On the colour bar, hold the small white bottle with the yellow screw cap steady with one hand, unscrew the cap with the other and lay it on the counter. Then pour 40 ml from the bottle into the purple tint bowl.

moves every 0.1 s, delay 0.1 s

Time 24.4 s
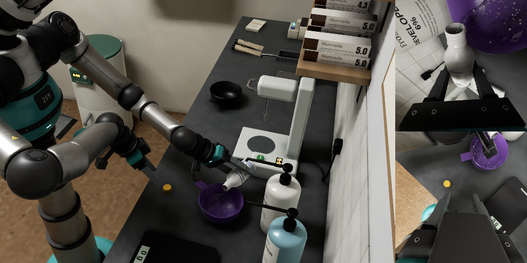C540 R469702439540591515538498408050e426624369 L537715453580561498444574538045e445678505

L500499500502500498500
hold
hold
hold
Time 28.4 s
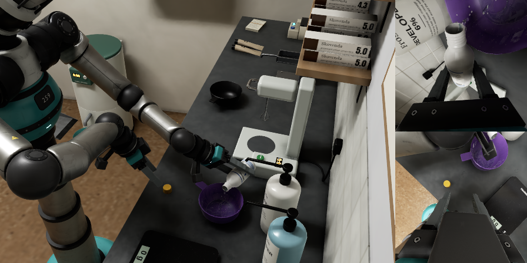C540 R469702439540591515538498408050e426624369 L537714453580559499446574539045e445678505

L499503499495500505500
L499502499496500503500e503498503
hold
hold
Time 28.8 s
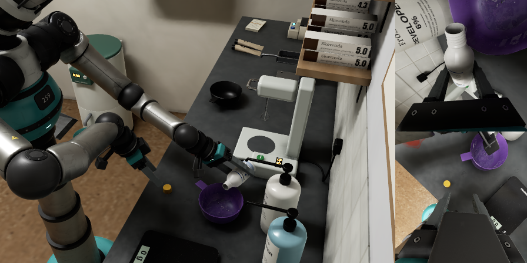C540 R469702439540591515538498408050e426624369 L537716453576564494441574533045e445678506

L500500500500500501500
hold
hold
hold
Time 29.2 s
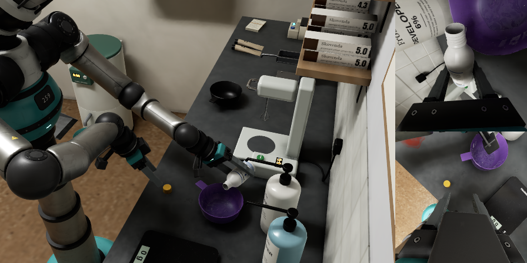C540 R469702439540591515538498408050e426624369 L537716453576565494440573532045e446678506

hold
hold
hold
hold
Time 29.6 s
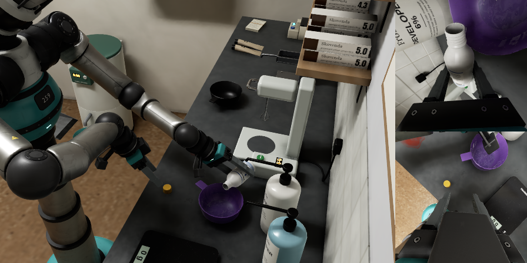C540 R469702439540591515538498408050e426624369 L537716453576565494440573532045e446678506

hold
hold
hold
L500500500499500500500
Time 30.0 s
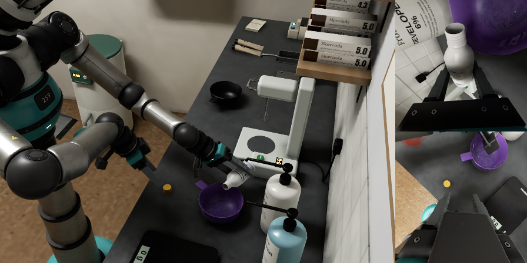C540 R469702439540591515538498408050e426624369 L537716453576565494440573532045e446678506

L499501499496500503500
L498504498492500506500
L498505497489500509500
L497504497487500510500
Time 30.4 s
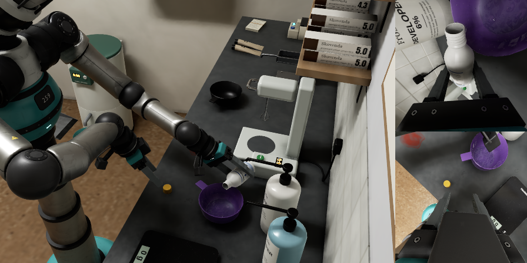C540 R469702439540591515538498408050e426624369 L537717452573567490437572528045e446678507

L497498495486500511500
L495493495486500511500
L495488497485500511500
L495487502485498510500e503496513
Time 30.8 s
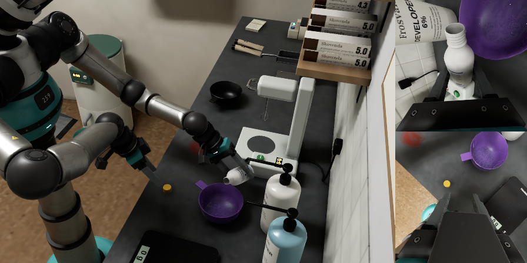C540 R469702439540591515538498408050e426624369 L535716451562575476426566514045e447677509

L496490515485495508500
L496494529485492506500
L495499538485490505500
L496501542486489504500
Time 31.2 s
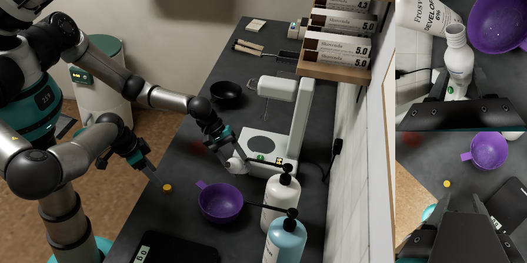C540 R469702439540591515538498408050e425624369 L533712457555575462418557494045e445677517

L496502543487488503500
L496502543487488503500
L496502543486488504500e479500527
L497501544486488504500
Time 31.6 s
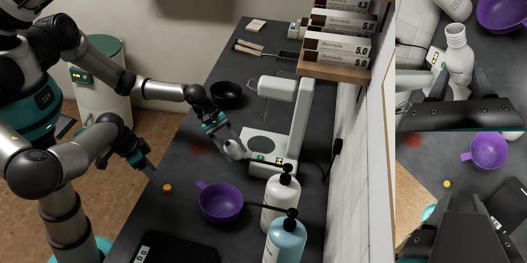C540 R469702439540591515538498408050e425624369 L531713475558569457418549469045e436679529

L497501544486488504500
L496502543487488504500
L496502544487488503500
L496501544486488503500
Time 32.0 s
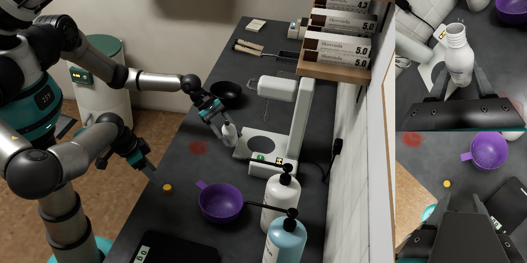C540 R469702439540591515538498408050e426624369 L530713494562564454423535446045e427679539

L497501544486488504500
L497501544486488504500
L497502544487489504500
L496503542487489503500
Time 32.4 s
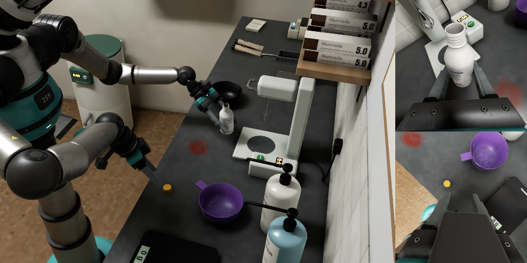C540 R469702439540591515538498408050e426624369 L528713513567557452433518428045e420678544

L497508537489490503500
L497514530491492503500
L499519517495495501500
L500522506498498500500
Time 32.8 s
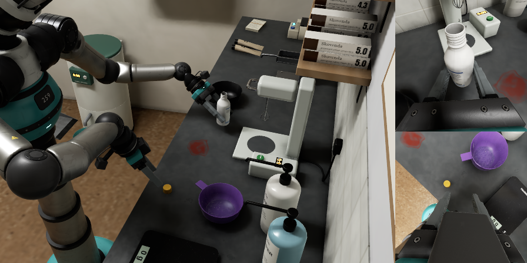C540 R469702439540591515538498408050e426624369 L527717529571552453444502417045e418678545

L500520501
L500514499
L500507499
hold
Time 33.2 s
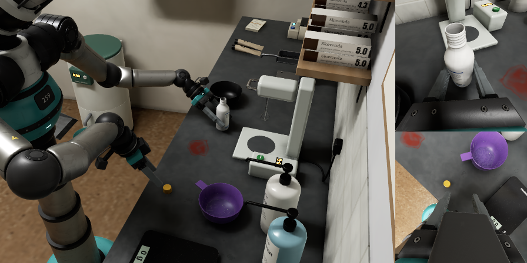C540 R469702439540591515538498408050e426624369 L527725531572551453445500416045e419680542

hold
hold
hold
L500501500500500500532
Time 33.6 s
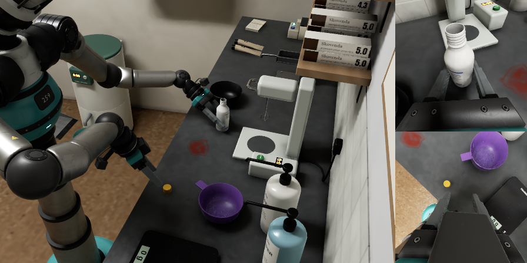C540 R469702439540591515538498408050e426624369 L527725531572551453445501416045e420680542

hold
hold
hold
hold
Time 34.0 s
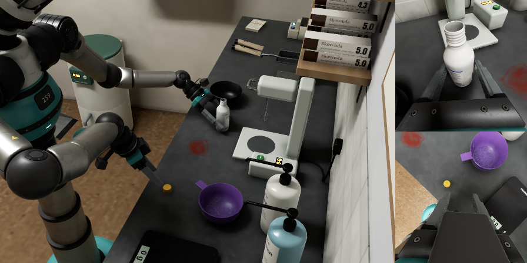C540 R469702439540591515538498408050e426624369 L527725531572551453445501416065e420680542

L500500500
hold
L494496504
L487491509
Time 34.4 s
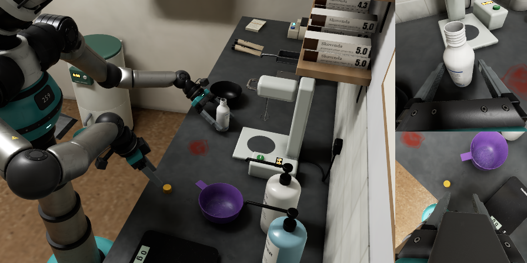C540 R469702439540591515538498408050e426624369 L527725530572551453445501416077e420680541

L481486513
L477482515
L475477517
L473472518
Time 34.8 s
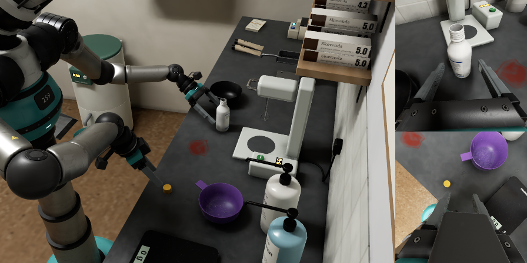C540 R469702439540591515538498408050e426624369 L519720535572551454446501416077e411679547

L474469517
L478469515
L482473512
L485477509
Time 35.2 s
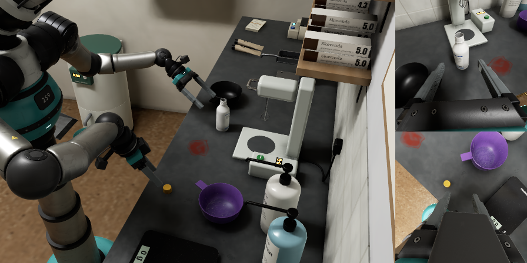C540 R469702439540591515538498408050e426624369 L508707543572551454446501416077e400674553

L491486506
L497495503
hold
L500500500
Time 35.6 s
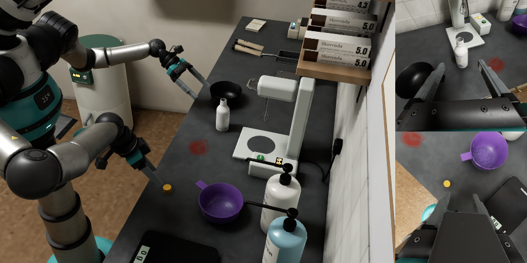C540 R469702439540591515538498408050e426624369 L504700545572551453445501416077e396672556

hold
hold
hold
hold
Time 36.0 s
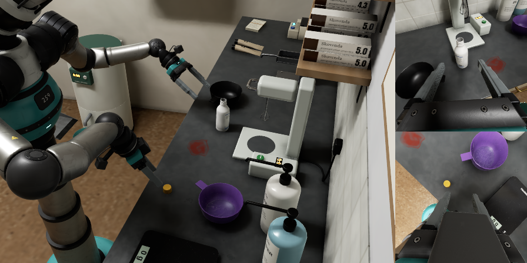C540 R469702439540591515538498408050e426624369 L504700545572551453445501416077e395672556

hold
hold
hold
hold
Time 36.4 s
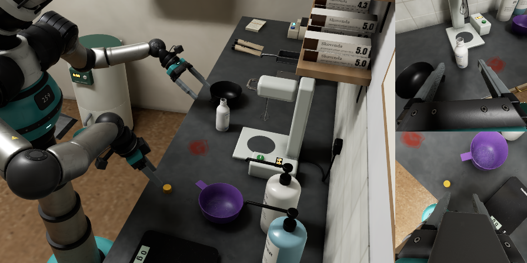C540 R469702439540591515538498408050e426624369 L504700545572551453445501416077e395672556

hold
hold
hold
hold
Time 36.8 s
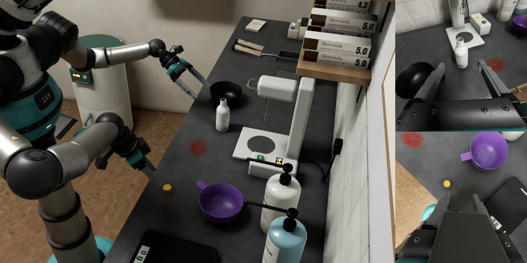C540 R469702439540591515538498408050e426624369 L504700545572551453445501416077e395672556

hold
hold
hold
hold
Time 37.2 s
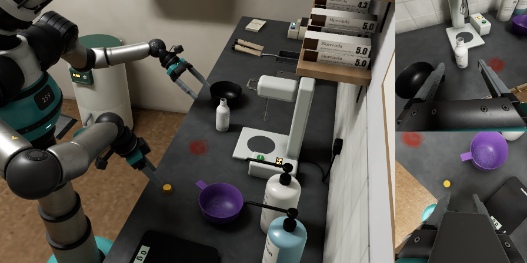C540 R469702439540591515538498408050e426624369 L504700545572551453445501416077e395672556

hold
hold
hold
hold
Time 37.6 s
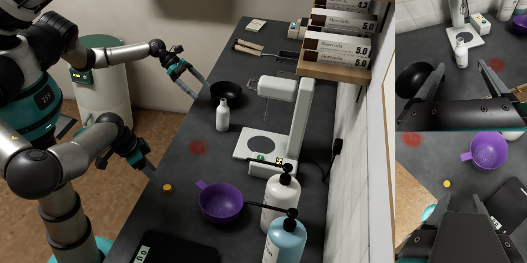C540 R469702439540591515538498408050e426624369 L504700545572551453445501416077e395672556

hold
hold
hold
hold
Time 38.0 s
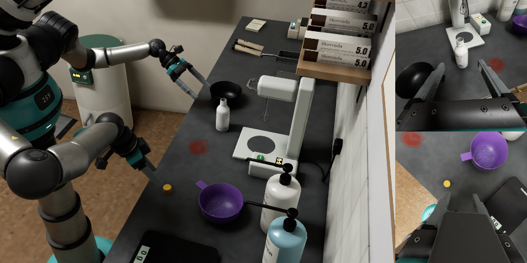C540 R469702439540591515538498408050e426624369 L504700545572551453445501416077e395672556

hold
hold
hold
hold
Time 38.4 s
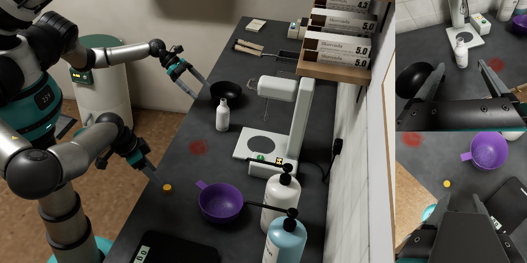C540 R469702439540591515538498408050e426624369 L504700545572551453445501416077e395672556

hold
hold
hold
hold
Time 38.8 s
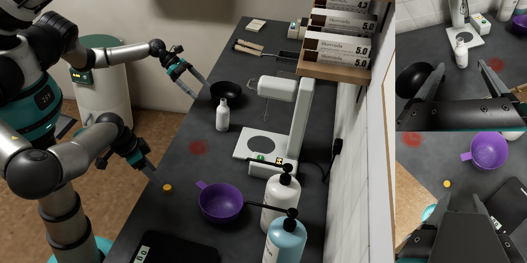C540 R469702439540591515538498408050e426624369 L504700545572551453445501416077e395672556

hold
hold
hold
hold
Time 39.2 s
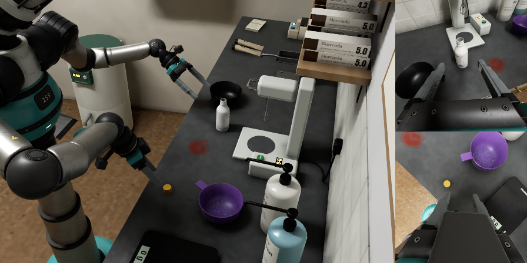C540 R469702439540591515538498408050e426624369 L504700545572551453445501416077e395672556

hold
hold
hold
hold
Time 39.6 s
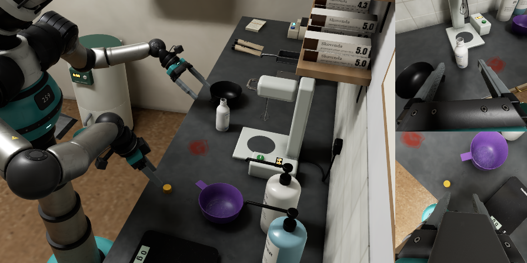C540 R469702439540591515538498408050e426624369 L504700545572551453445501416077e395672556

hold
hold
hold
hold
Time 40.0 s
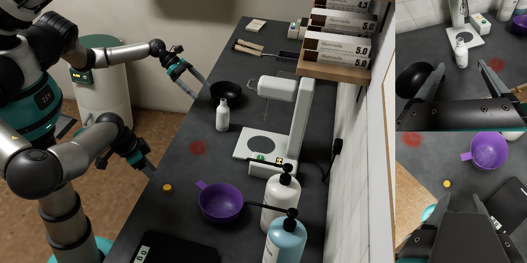C540 R469702439540591515538498408050e426624369 L504700545572551453445501416077e395672556

hold
hold
hold
hold
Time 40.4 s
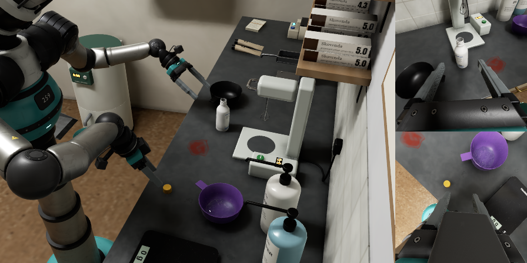C540 R469702439540591515538498408050e426624369 L504700545572551453445501416077e395672556

hold
hold
hold
hold
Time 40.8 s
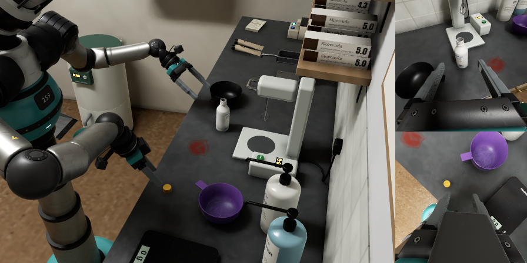C540 R469702439540591515538498408050e426624369 L504700545572551453445501416077e395672556

hold
hold
hold
hold
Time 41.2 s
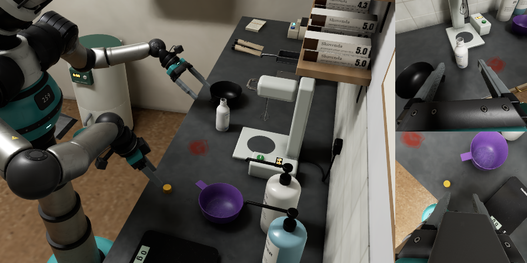C540 R469702439540591515538498408050e426624369 L504700545572551453445501416077e395672556

done
